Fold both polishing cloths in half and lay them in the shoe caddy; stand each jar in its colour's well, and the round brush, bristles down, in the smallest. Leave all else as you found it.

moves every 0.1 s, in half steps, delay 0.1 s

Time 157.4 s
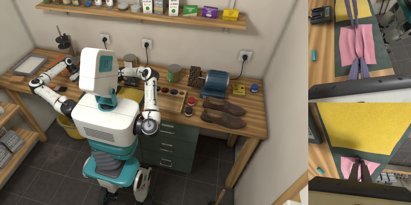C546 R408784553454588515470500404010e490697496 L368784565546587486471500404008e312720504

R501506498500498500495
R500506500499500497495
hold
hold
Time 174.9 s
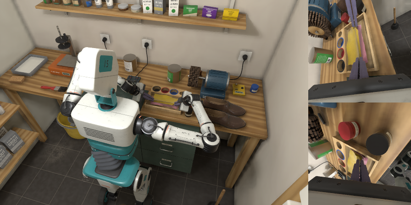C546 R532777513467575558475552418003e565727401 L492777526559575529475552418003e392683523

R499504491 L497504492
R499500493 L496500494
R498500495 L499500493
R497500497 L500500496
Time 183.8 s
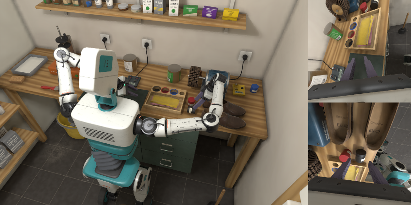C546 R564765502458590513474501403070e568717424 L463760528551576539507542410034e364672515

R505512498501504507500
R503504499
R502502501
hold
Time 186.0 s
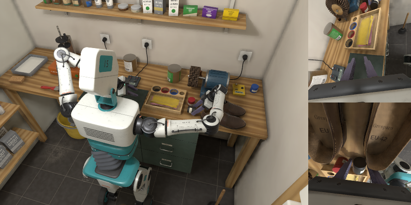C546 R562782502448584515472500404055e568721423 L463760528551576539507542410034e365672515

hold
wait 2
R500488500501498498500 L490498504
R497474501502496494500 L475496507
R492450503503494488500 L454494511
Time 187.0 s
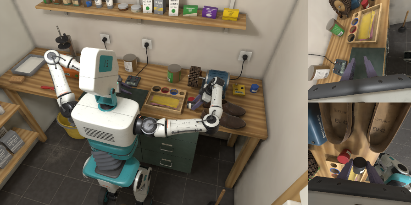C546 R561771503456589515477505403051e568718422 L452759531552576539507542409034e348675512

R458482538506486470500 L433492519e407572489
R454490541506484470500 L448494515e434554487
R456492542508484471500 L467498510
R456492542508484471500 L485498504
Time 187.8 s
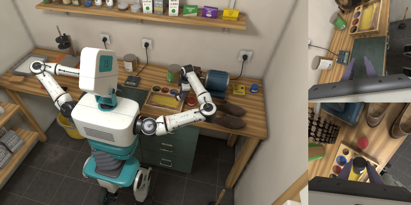C546 R542763521499598519506519402051e565708437 L434757536551576539506542409034e326689508

R453494543508484471500
R456496542506484470500
R457496540506484470500
R458496538509484469500
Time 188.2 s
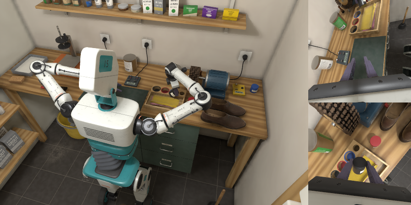C546 R533761529516596525521521404051e559700450 L434757536551576539507542410034e326689508

R456498538509484469500
R456498538506486470500
R456498538506486470500
R455498539507484468500e440476559
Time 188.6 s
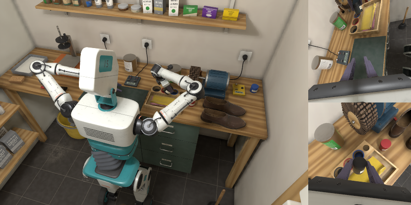C546 R522761539537587533538518409051e550695464 L434757536551576539507542410034e326689508

R456500538507484468500
R456498538509484469500
R455500539508484471500
R453498539506484470500
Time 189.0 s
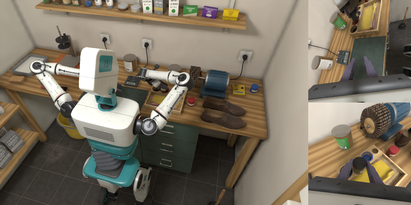C546 R514761546551576541550513415051e536691476 L434757536551576539507542410034e326689508

R454500537506484470500
R458506532508486471500
R467514527506488476500
R480518517504492486500
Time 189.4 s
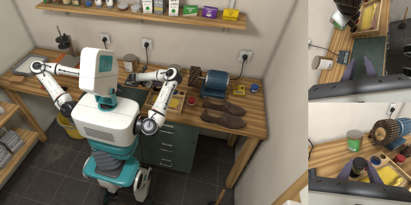C546 R503761555562558552563503422051e521692487 L434757536551576539507542410034e326689508

R491520507
R497514501
R500506500
R500502500
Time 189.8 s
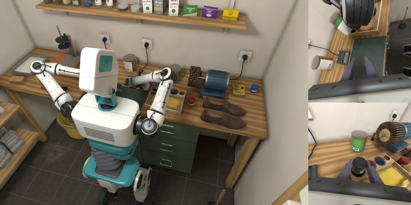C546 R500765558563554556566500425051e516694490 L434757536551576539507542410034e326689508

hold
hold
R500500500
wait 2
R500508500
R503516499
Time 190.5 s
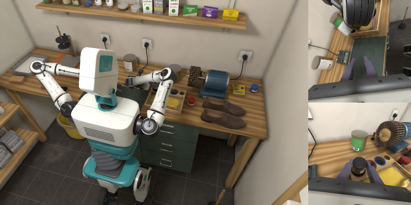C546 R500766558563554556566500425051e516694490 L434757536551576539507542409034e326689508

R503526499
R500532500
R500528500
R500522500500500500511
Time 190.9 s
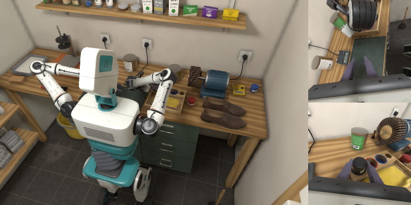C546 R500770558563554556566500425051e516697492 L434757536551576539507542409034e326689508

hold
hold
hold
hold
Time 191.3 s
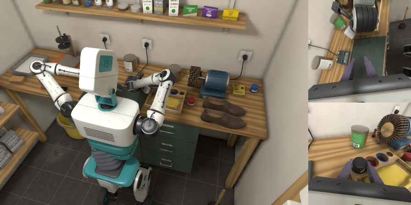C546 R500774558564554556566500425051e515699492 L434757536551576539507542410034e326689508

hold
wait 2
R497490497
R495476496
R492452492
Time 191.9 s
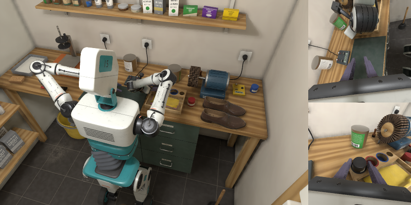C546 R500773558563554556566500425062e516698492 L434757536551576539507542409034e326689508

R497436488500502500500
R518440479497506503500
R540458472494512508504
R560478467494518515500
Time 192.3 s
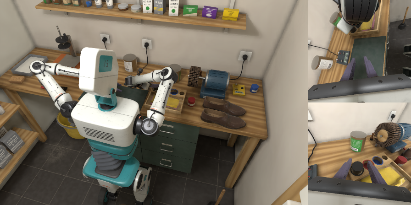C546 R499763555564554555565500424062e518692488 L434757536551576539507542409034e326689508

R568494462492524518507
R579502458492526518500
R589504453492528518500
R595504449491528520500
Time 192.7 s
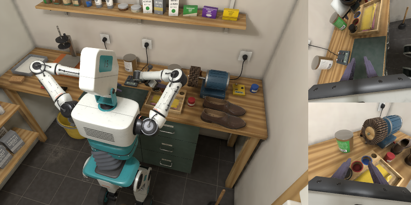C546 R515759547564566541551504414069e531690480 L434757536551576539507542409034e326689508

R594504447490526519505e566504437
R594504447490526519500
R594504449491528520500
R594504449491528520500
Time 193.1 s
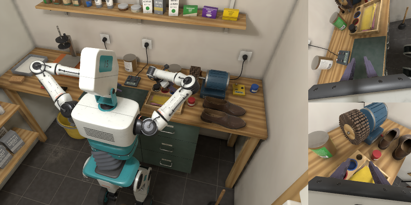C546 R533759537560576525535504406074e546692466 L434757536551576539507542409034e326689508

R591506450490526518504
R577514457491522516500
R561522469495516513500
R539524484498510506500
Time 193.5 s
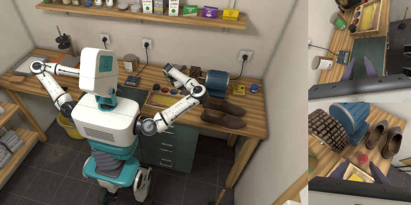C546 R555761524550586508514501401078e556697453 L434757536551576539507542409034e326689508

R519522495
R506514501
hold
R500500500
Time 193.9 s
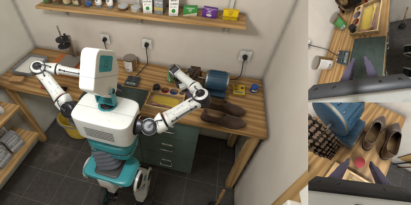C546 R560766522548588504509500400078e558700451 L434757536551576539507542409034e326689508

R500500500
hold
hold
R501512498500500500496
R503524497500500500488
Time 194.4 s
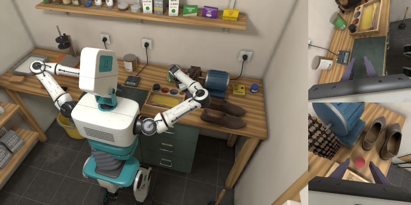C546 R560766522548588505509500400078e558700451 L434757536551576539507542410034e326689508

R507538499e503506499
R509546499500500500484
R506540501
R504530500
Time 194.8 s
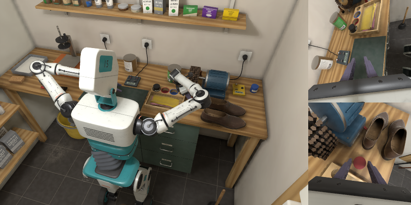C546 R562773522548588505509500400062e559702451 L434757536551576539507542409034e326689508

R503516499
hold
hold
R500498500500500500477
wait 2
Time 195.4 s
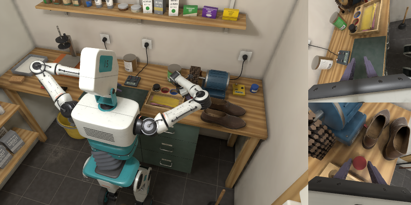C546 R562777522548588505509500400062e559703451 L434757536551576539507542410034e326689508

hold
hold
hold
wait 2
R500488500
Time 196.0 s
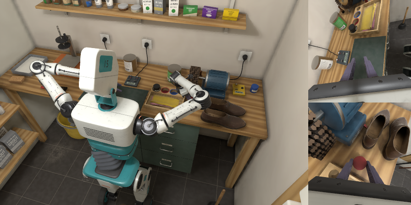C546 R562777522548588505509500400051e559703451 L434757536551576539507542409034e326689508

R499472502
R499454502
R494444504
R476444516
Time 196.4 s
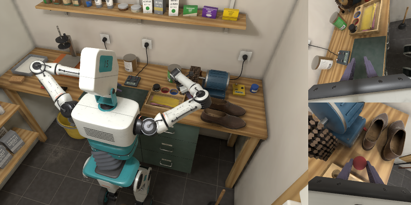C546 R562770522548588505509500400051e559702451 L434757536551576539507542409034e326689508

R450456531
R428474547
R413490556e447478573
R407498560e439482576
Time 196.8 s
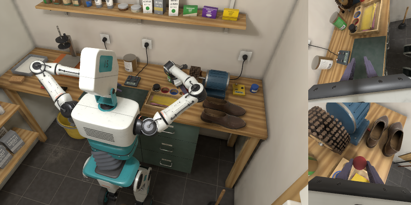C546 R550762530548588504509500400051e554697459 L434757536551576539507542410034e326689508

R405500560
R404500561
R407502560
R414504555
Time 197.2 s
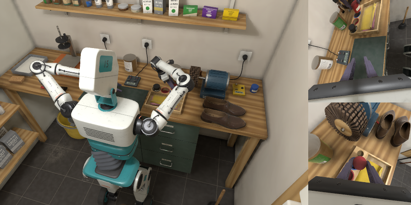C546 R529762543548588504509500400051e539694476 L434757536551576539507542410034e326689508

R428508546
R455514529
R481518514
R496514505
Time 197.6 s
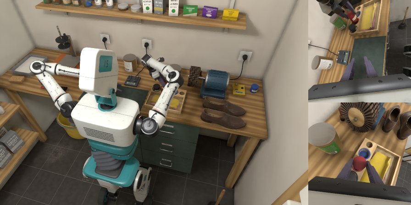C546 R517764551548587504509500400051e526697487 L434757536551576539507542410034e326689508

R497506501
R498502499
hold
hold
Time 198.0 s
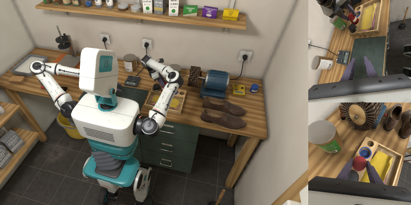C546 R516766552548588505509500400051e525698487 L434757536551576539507542409034e326689508

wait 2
R500506500
R503516499
R503526499
R500532500
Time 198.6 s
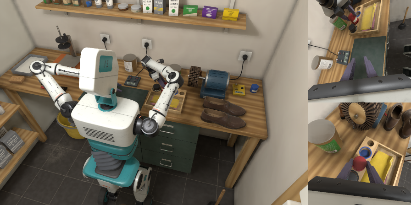C546 R516767552548588505509500400051e526698487 L434757536551576539507542409034e326689508

R500530500
R500522500500498500511
R500510500
hold
